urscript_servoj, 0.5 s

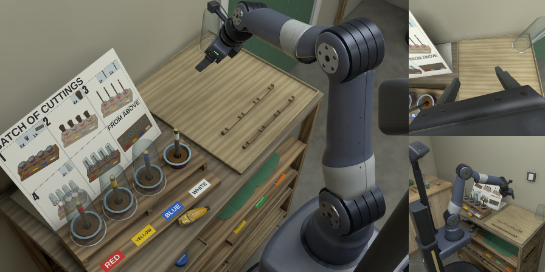R joints 16 27 83 20 43 -45, 604 -104 236, 53 9 -85, 27 -96 7, 84. Torso joints 492. Base. Camera -74 600 1139, 43 -44 -79, -71 -71 1
servoj([0.2831, 0.4668, 1.4453, 0.3491, 0.7433, -0.7815])
rq_move(61)
set_torso([0.492])
set_base([0.000, 0.000, 0.0000])

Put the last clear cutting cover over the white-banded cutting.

servoj([0.4046, 0.7262, 1.1517, 0.4256, 0.6410, -0.7363])
